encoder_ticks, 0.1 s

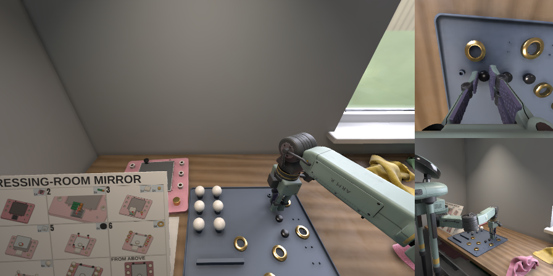R joints 91 99 -87 115 -80 89 110, 596 -240 32, 0 0 -100, -100 -7 0, 21. Torso joints 602. Base. Camera 244 0 549, 83 0 -56, 0 -100 0
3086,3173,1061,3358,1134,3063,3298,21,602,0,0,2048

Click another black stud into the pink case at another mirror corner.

3086,3184,1077,3355,1150,3073,3298,10,602,0,0,2048
